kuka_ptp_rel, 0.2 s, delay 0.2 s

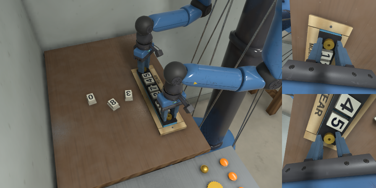R joints -12 -20 120 0 -99 69, 303 -169 51, 0 0 -100, 84 54 0, 33. L joints -20 -15 116 0 -101 -70, 327 125 53, 0 0 -100, 100 0 0, 33. Torso joints 827. Base. Camera 640 577 782, -26 -61 -75, -92 40 0

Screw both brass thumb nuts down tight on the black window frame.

R: PTP_REL {A1 0.07, A2 0.06, A3 -0.10, A4 0.10, A5 0.05, A6 -25.23}
L: PTP_REL {A1 -0.07, A2 0.03, A3 0.12, A4 -0.09, A5 -0.19, A6 25.47}
